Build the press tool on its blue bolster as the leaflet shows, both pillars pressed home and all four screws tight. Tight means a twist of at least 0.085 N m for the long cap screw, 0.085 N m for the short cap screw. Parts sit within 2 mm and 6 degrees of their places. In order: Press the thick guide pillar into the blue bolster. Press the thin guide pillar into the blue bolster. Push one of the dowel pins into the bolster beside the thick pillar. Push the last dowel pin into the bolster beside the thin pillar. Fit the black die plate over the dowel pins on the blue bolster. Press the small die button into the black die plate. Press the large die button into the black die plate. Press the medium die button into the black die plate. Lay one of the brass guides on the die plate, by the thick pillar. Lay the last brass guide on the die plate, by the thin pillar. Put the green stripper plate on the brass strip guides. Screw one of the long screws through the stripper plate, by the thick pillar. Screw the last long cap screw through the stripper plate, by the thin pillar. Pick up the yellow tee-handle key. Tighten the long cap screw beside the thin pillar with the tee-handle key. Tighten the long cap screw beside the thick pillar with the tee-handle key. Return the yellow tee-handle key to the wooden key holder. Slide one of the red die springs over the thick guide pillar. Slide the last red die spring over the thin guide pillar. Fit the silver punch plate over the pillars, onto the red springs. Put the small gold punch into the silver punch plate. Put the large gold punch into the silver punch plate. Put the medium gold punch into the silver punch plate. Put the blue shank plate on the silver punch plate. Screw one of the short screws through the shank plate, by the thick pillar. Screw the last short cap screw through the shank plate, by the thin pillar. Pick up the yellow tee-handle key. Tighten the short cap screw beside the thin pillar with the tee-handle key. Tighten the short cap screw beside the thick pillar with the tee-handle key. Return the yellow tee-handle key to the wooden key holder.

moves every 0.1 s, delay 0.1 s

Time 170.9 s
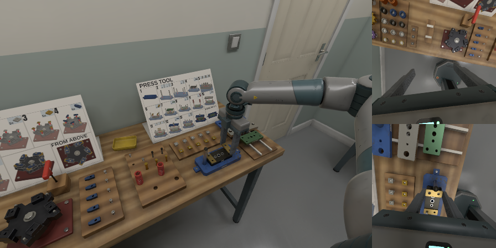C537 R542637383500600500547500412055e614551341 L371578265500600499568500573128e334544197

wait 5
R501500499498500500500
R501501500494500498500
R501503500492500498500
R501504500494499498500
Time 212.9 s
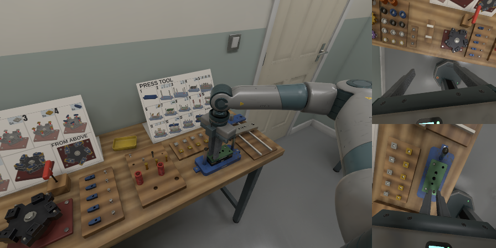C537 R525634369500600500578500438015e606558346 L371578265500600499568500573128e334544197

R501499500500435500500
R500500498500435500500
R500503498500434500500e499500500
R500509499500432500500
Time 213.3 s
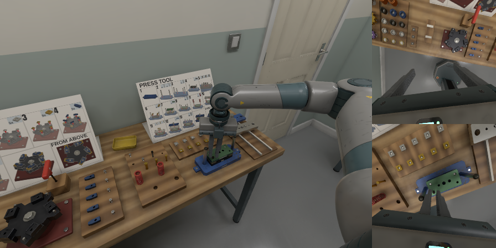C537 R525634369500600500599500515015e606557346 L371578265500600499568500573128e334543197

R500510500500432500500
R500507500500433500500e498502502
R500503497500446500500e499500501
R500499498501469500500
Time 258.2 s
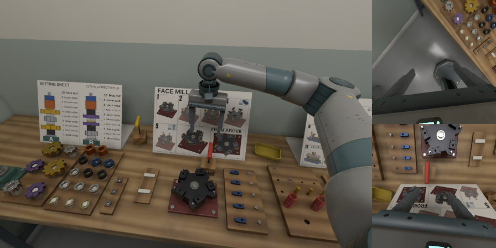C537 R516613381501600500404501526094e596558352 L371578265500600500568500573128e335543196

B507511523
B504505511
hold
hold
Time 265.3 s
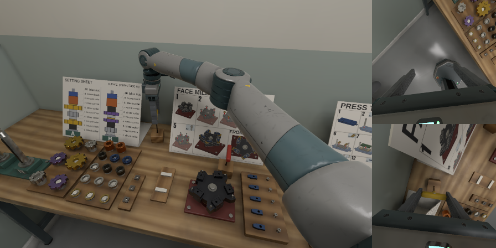C537 R462615413498600497502497400077e528553359 L371577265500600499568500573128e334543197

R508470496500496500500
R515460494500492500500
R522449492501488501500
R525444489500486501500
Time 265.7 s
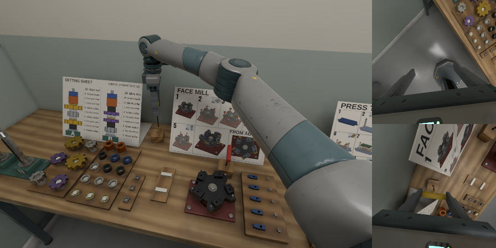C537 R466602411498600497511497401077e534546360 L371577265500600499568500573128e335543196

R527442489500485501500
R529446488500484500500
R538465484500478500500
R549486480501471500500e555492500
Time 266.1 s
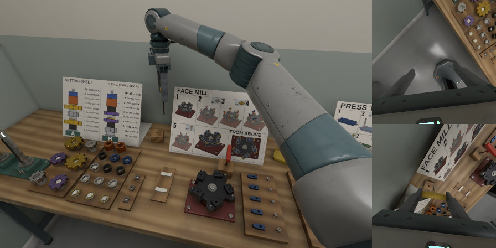C537 R476584407498600498532499405077e545537360 L371577265500600499568500573128e334543197

R558501477501466500500e566497498
R562506476500465500500e566501495
R561507475500464500500e564507492
R560507475500464500500e562510489
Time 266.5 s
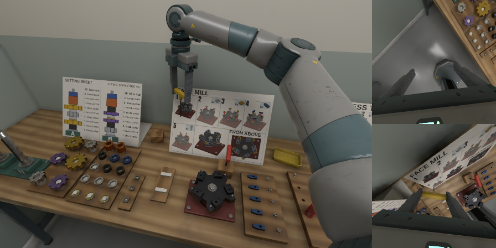C537 R497585399499600499569501427077e570537358 L371577265500600499568500573128e334543196

R560507475500464499500
R560507476500465499500
R560507476500465499500
R558508477500466500500
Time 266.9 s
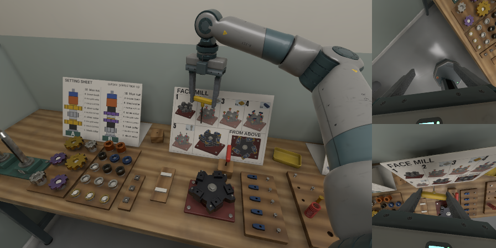C537 R518587391499600500594501465077e592541352 L371577265500600499568500573128e334543196

R550508479499470500500
R539507483499476499500
R524504490500486499500
R510501495500494499500
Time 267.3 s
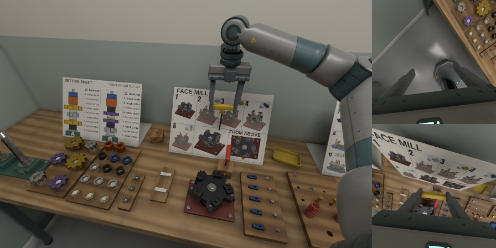C537 R533590385500600500600500496077e605545346 L371577265500600499568500573128e334543197

hold
R500499499
hold
hold
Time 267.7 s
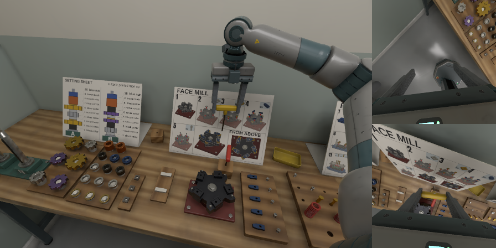C537 R534590384500600500600500497077e606545345 L371577265500600499568500573128e334543197

hold
hold
R500499499
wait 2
B500499498
B499497489
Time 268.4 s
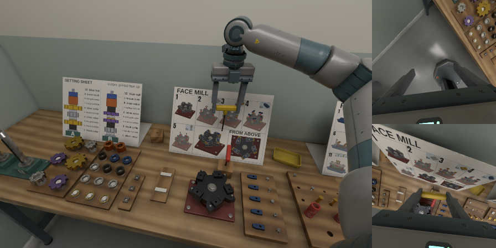C537 R534590385500600500600500497077e606545345 L371577265500600499568500573128e334543197

B497495477
B495492466
B494489456
B492486446
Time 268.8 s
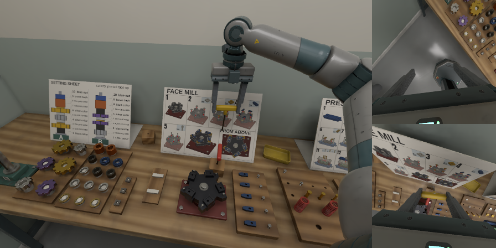C537 R534590384501600500600499497077e610545343 L371578265500600500568500573128e335543200

R502500500 B491484438
B490483432
B490482427
B489482424
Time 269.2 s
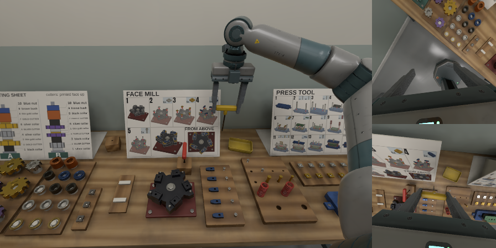C537 R534590384500600500600500497077e611545342 L371577265500600499568500573128e335543201

B489482423
B489482424
B490482428
B491483433
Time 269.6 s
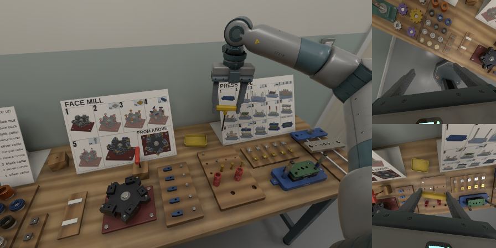C537 R534590384500600500600500497077e610545342 L371577265500600499568501573128e334543201

B492485439
B492487446
B494490456
B496492467
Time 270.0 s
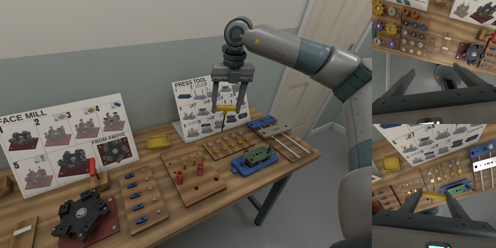C537 R533590384500600500600500497077e608545343 L371577265500600499568501573128e334543199

B497495478
B498497490
hold
hold
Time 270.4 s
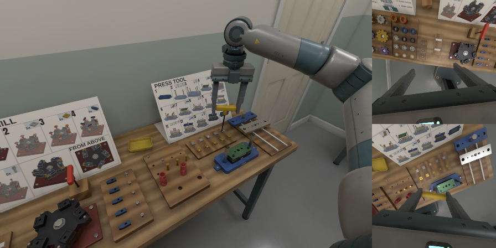C537 R533590385500600500600500497077e605545345 L371577265500600499568501573128e333543197

hold
hold
hold
R501493499
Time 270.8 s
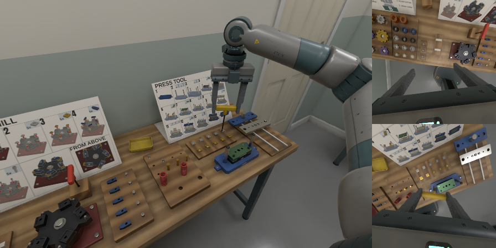C537 R534590385500600500600500497077e606545345 L371577265500600499568500573128e334543197

R503489499500499500500
R517491499500492500500
R534498498500485500500
R548509498500479500500
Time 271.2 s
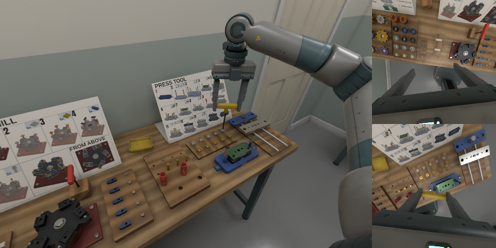C537 R537588385500600500600500502077e610545343 L371577265500600499568500573128e334543197

R555518498500477500500
R555525499500477500500
R551527499500478500500
R539525499500482499500
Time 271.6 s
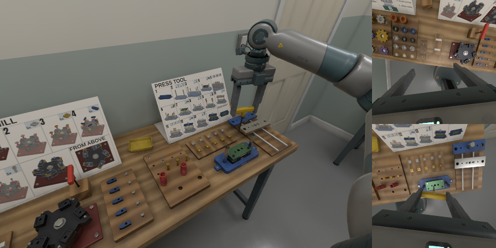C537 R555595384500600500595500530077e622550333 L371577265500600499568500573128e334543197

R528522499500487499500
R515518499
R506515499
R501508499
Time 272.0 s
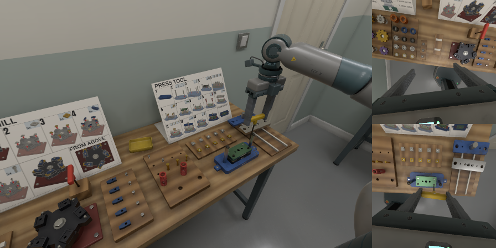C537 R565603384500600499590500544077e627553329 L371577265500600499568501573128e334543197

hold
hold
hold
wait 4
R501507497
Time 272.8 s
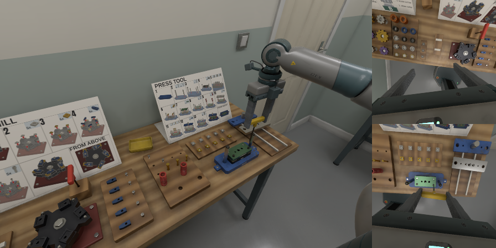C537 R565604384500600500590500544077e627554329 L371577265500600499568501573128e334543197

R501514495
R501519495
R501517497501499501500
R500513499
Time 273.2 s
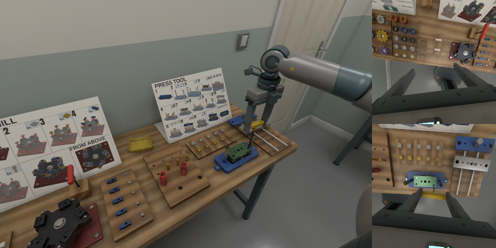C537 R565610383500600500590500544077e628555328 L371577265500600499568501573128e334543197

R501508499500503500500
R500504499500520500500e499498500
R501502499500538500500e499497501
R501501499500550500500
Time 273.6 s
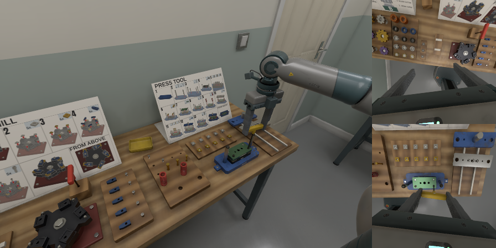C537 R565613383500600500597500524077e629555328 L371577265500600499568500573128e334543197

R501501499500554500500
R501500498500555500500
R501499498500555500500
R501499498500555500500
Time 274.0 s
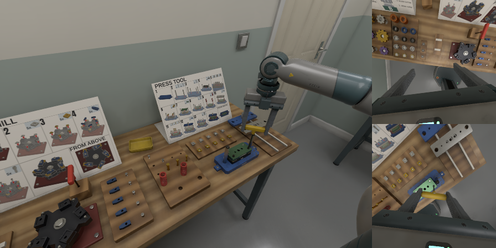C537 R565613383500600500590500457077e629556327 L371578265500600499568501573128e334543197

R501499498500555500500e499498500
R500499498500555500500
R500499498500555500500
R500499498500555500500
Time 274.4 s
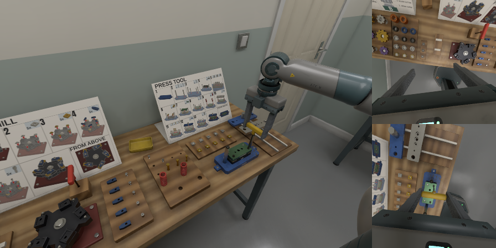C537 R566614383499600500542500409077e629556327 L371578265500600499568501573128e334543197

R500499498500555500500
R500499498500555500500
R500499498500554500500e498498502 Le500500501
R500500498499546500500
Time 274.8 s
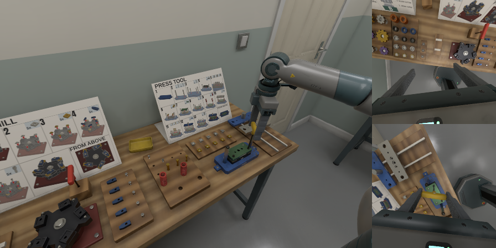C537 R565613383499600501474500403077e629556326 L371577265500600499568501573128e334543197

R500500498499536500500
R500500499499530500500
R500500499500528499500
R500500498500527499500
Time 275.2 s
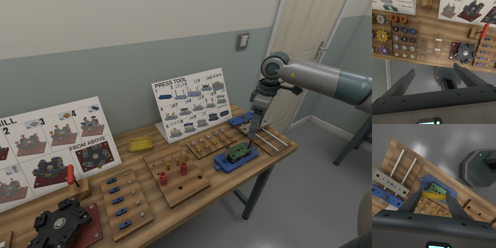C537 R565613383499600500436500423077e629555327 L371577265500600499568501573128e334543197

R500500498500527500500
R500500499500527500500
R500500499499528500500
R500500499499528500500
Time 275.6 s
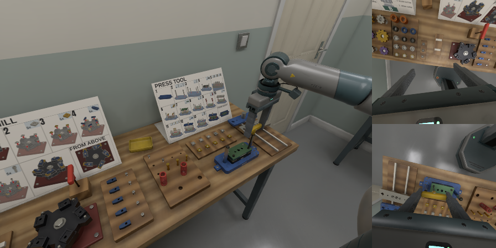C537 R565613383500600501414500449077e629555327 L371577265500600499568501573128e334543197

R500499499499527500500
R500499499500527500500e498496501
R500499498500527500500
R500499498500528500500
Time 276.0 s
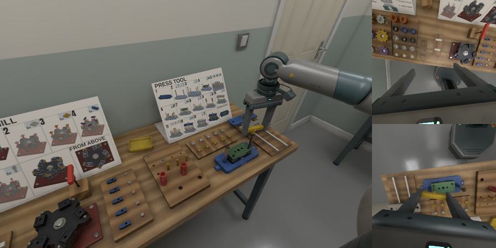C537 R565613383500600501402500481077e629555327 L371577265500600499568501573128e334543197

R500499499500528500500
R500499499499528500500
R500499499499527500500
R500499499500521500500
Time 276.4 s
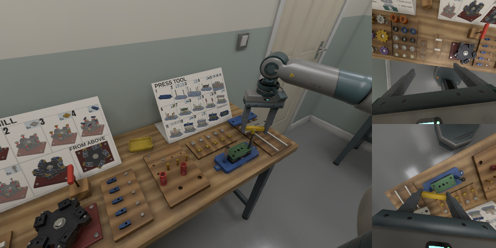C537 R565613383500600500401500516077e629555327 L371577265500600499568501573128e334543197

R500499499500515500500
R500499499500499500500
hold
hold
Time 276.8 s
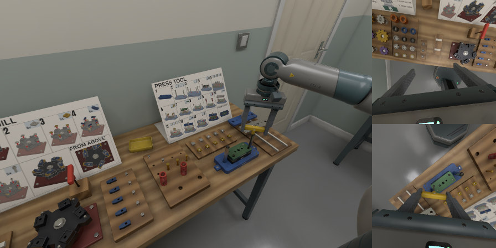C537 R565613383500600501402500522077e629555327 L371577265500600499568501573128e334543197

hold
R500499499500500500500
hold
R500499499500504500500
R500499499500508500500
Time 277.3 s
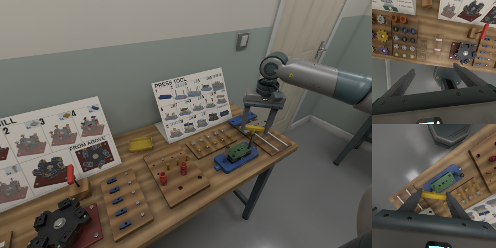C537 R565613383500600500403500522077e629555327 L371577265500600499568501573128e334543197

R500499499500512500500
R500499499500513500500
R500499499500499500500
hold
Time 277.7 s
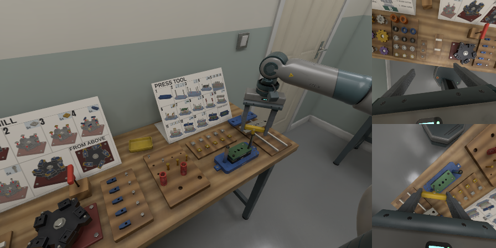C537 R565613383500600500405500532077e629555327 L371577265500600499568501573128e334543197

hold
hold
hold
R500498499500498500500
R500497499500496500500
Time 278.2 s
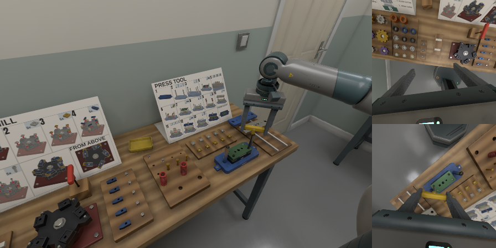C537 R565613383500600500404500527077e629555327 L371577265500600499568501573128e334543197

R500492499500496500500
R500486499
R501483499
R500482498500497500500
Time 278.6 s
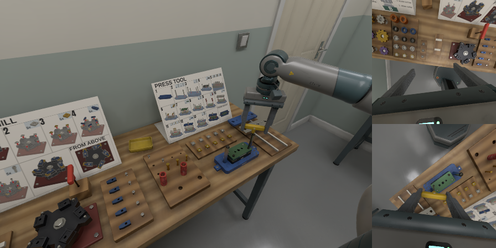C537 R565610383500600500403500524077e628554328 L371577265500600499568501573128e334543197

R497483497500481500500
R495484496500464500500
R493487495500452500500
R492490495500448500500
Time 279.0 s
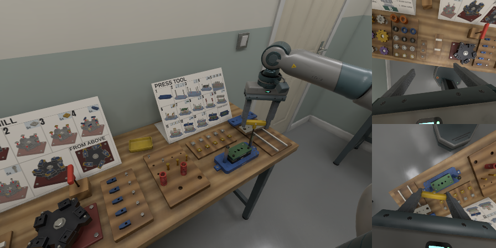C537 R564605382500600500400500495077e628553328 L371577265500600499568501573128e334543197

R491493495500447500500e496497504
R492494495500447500500e496497504
R492494494500447500500e496497504
R492495494500446500500e496499504
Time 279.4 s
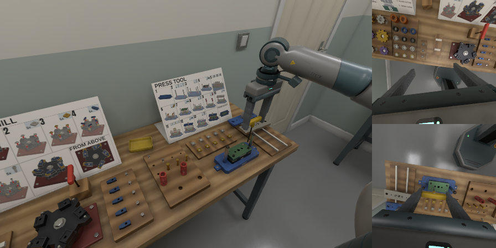C537 R561602381500600501424500434077e626552330 L371577265500600499568501573128e334543197

R492496494500446500500e496498504
R492496495500446500500
R492496495499447500500
R492497495499447500500
